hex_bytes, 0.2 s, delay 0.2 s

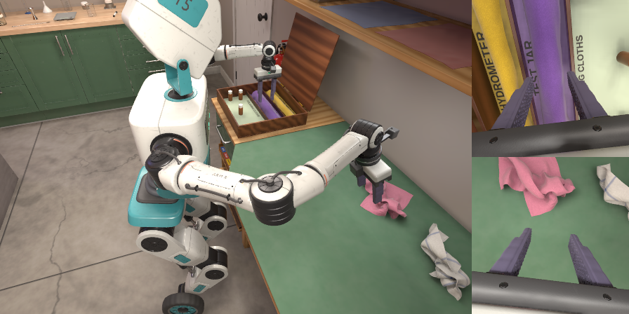R 402 653 588, 35 93 12, 32 0 -95, 63. L 150 744 1320, 0 100 0, -95 0 -32, 57. Base. Camera 812, -1 66 75, 100 1 0

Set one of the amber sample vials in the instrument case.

8008008008008008008238098CF7648008008008E5800800800
